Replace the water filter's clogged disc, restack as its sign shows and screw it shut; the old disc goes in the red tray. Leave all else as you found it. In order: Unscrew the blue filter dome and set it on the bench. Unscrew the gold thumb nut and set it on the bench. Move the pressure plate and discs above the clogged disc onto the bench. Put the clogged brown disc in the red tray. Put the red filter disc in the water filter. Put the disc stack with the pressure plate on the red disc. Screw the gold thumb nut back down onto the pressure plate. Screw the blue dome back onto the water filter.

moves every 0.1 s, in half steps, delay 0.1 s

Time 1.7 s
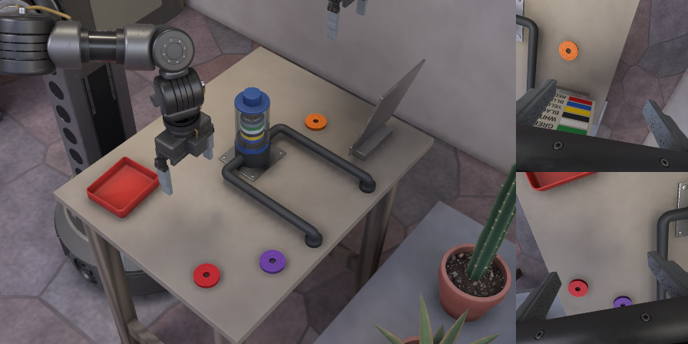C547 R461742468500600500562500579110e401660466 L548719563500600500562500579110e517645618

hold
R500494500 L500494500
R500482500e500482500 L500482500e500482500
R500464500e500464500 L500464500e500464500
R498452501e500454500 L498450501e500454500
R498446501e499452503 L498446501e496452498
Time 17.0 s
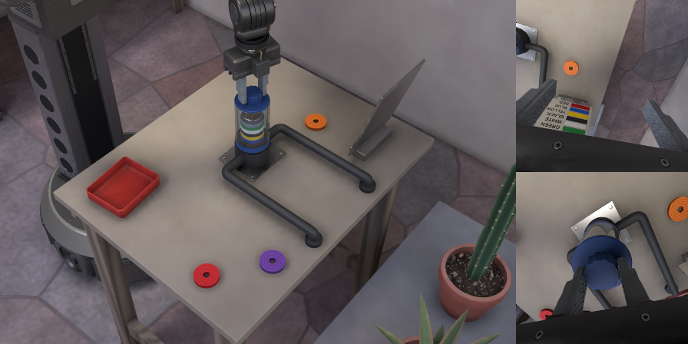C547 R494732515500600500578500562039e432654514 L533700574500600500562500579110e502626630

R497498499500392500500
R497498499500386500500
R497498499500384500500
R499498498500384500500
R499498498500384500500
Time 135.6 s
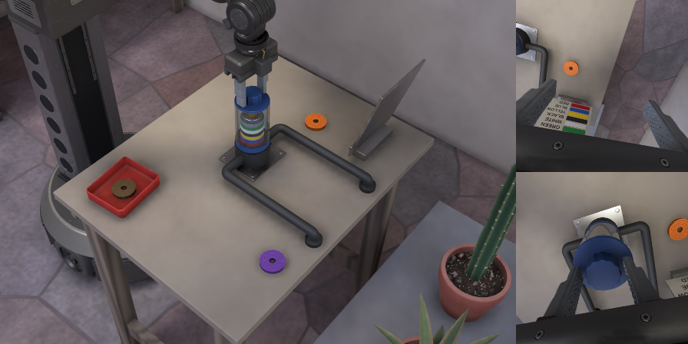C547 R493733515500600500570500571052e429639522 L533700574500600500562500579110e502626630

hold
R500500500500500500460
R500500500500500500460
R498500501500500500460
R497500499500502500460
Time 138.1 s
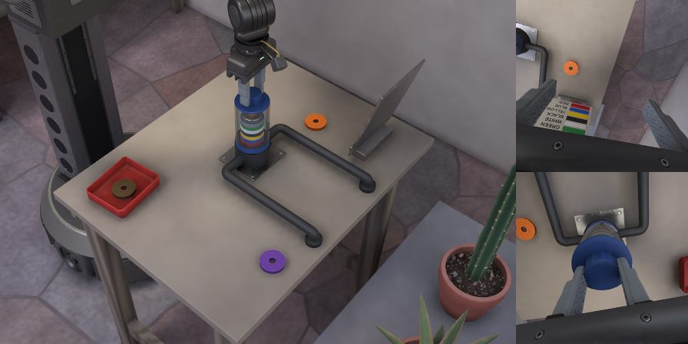C547 R493733515500600500424500435039e431652514 L533701574500600500562500579110e502626630

R498500497500612500500e496498498
R498500497500612500500e496498498
R498500497500614500500e499500498
R498500497500612500500e498500497
R498500497500612500500e498500497
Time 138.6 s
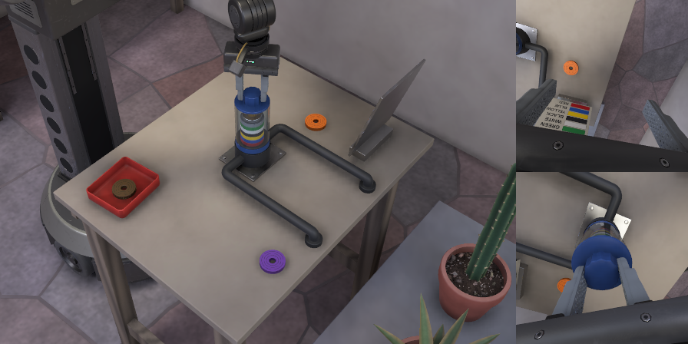C547 R493733515500600500405500531039e431652514 L533701574500600500562500579110e502626630

R498500497500614500500e495498496
R498500497500614500500e496496498
R498500497500612500500e496498498
R498500497500608500500e498502497
R496500498500600500500e498500497
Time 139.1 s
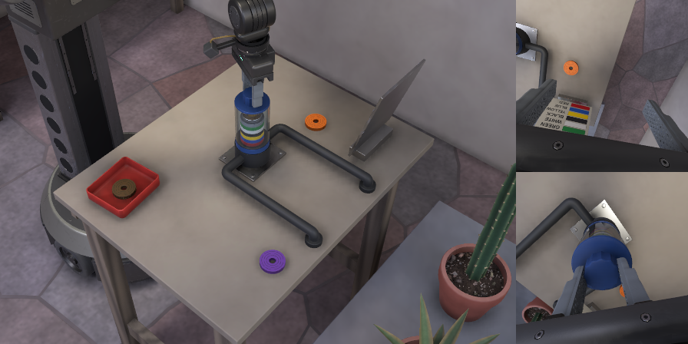C547 R494733515500600500478500598039e431653514 L533701574500600500562500579110e502626630

R496500498500584500500
R496500498500564500500e499498498
R496500498500550500500
R496500498500544500500
R496500498500540500500
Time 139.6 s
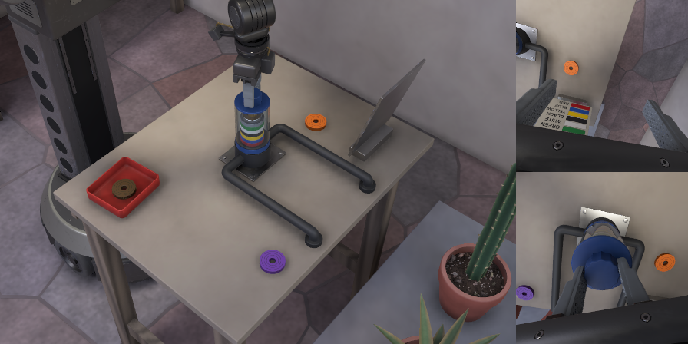C547 R494733515500600500536500593039e432653513 L533701574500600500562500579110e502626630

R496500498500540500500e499500498
R496500498500536500500
R496500498500526500500
R499500498500498500500
hold
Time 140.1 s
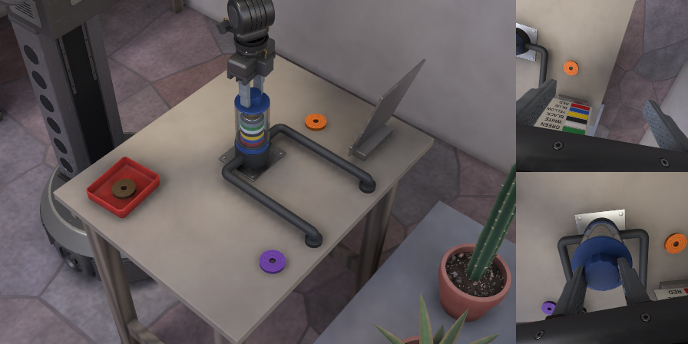C547 R493733515500600500555500584039e432654513 L533700574500600500562500579110e502626630

R499500498
hold
hold
R499500498500496500531
hold
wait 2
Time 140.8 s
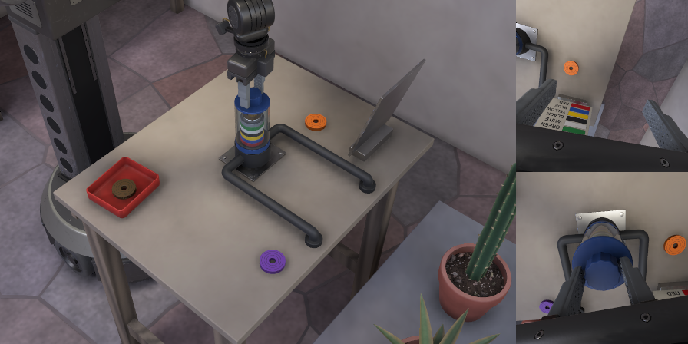C547 R493733514500600500553500585060e431654513 L533700574500600500562500579110e502626630

hold
hold
R500498500
R500488500
R500474500
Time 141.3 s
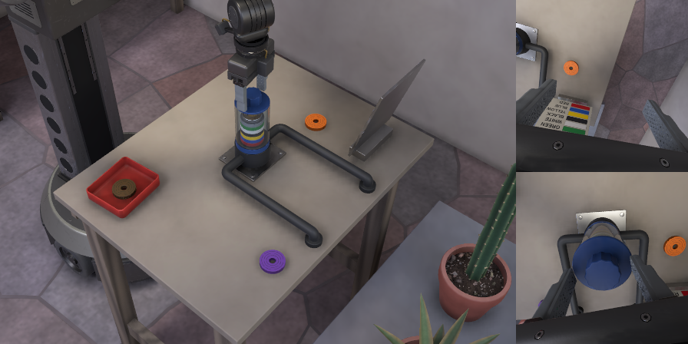C547 R493732514500600500552500585070e431653513 L533701574500600500562500579110e502626630

R498456501e492462517
R496440501
R479436505500496500500
R457440512500492500500e460444481
R435450515500488500500e442434465
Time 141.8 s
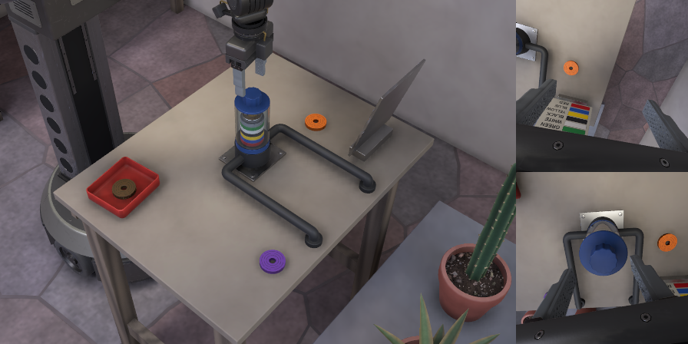C547 R491720516500600500551500586070e426641514 L533701574500600500562500579110e502626630

R419460519500486500500e432440454
R415472521501486502500e433456451
R423480521501488502500
R441488516501492502500
R459494511
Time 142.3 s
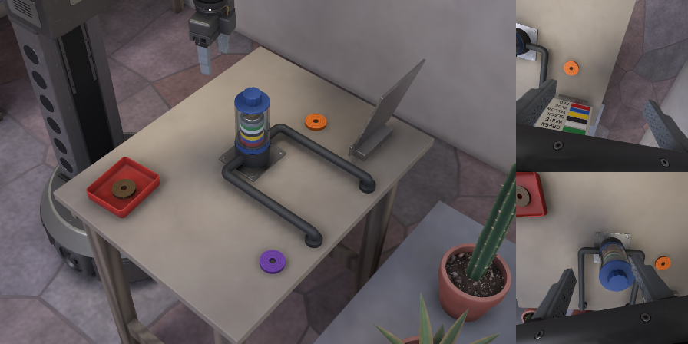C547 R471711520500600500541500591070e410630503 L533700574500600500562500579110e502626630

R477498506501498502500
hold
hold
hold
hold
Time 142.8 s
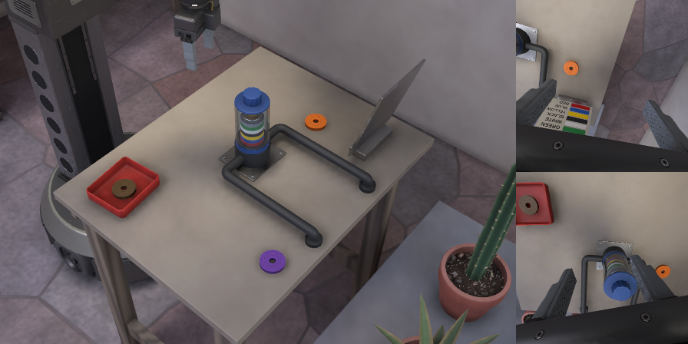C547 R467711521500600500539500592070e408630501 L533700574500600500562500579110e502626630

hold
hold
hold
hold
hold
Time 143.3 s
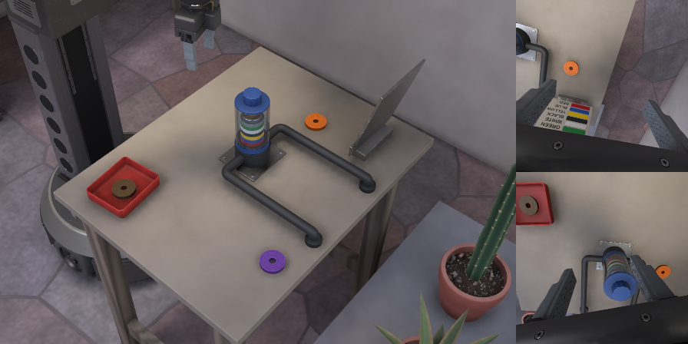C547 R467711521500600500539500592070e408630501 L533700574500600500562500579110e502626630

hold
hold
hold
hold
hold
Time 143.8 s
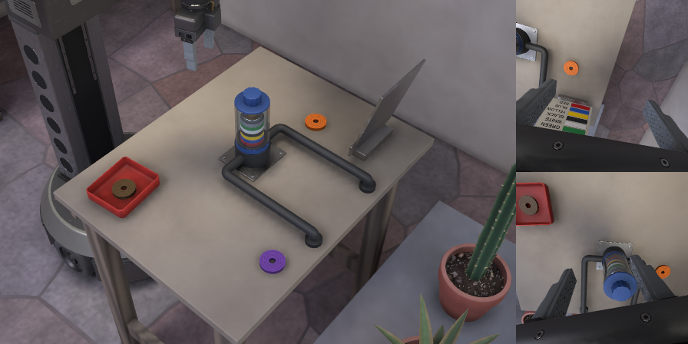C547 R467711521500600500539500592070e408630501 L533700574500600500562500579110e502626630

done
